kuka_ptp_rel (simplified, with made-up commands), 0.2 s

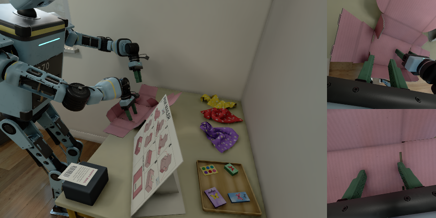R joints 76 -4 -85 67 41 -82 85, 507 66 17, 31 -6 -95, -21 -98 0, 68. L joints 73 55 -58 105 78 -72 30, 515 245 175, 27 -36 -89, -27 -92 29, 31. Torso joints 482. Base. Camera 706 -896 652, -1 86 -51, 100 5 7

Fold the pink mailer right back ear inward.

R: PTP_REL {A1 1.77, A2 0.97, A3 2.49, A4 4.49, A5 0.75, A6 -5.69, A7 4.41}
R: GRIP(67.8)
L: PTP_REL {A1 3.60, A2 -8.90, A3 -5.20, A4 -5.76, A5 -6.17, A6 -5.89, A7 1.69}
L: GRIP(53.1)
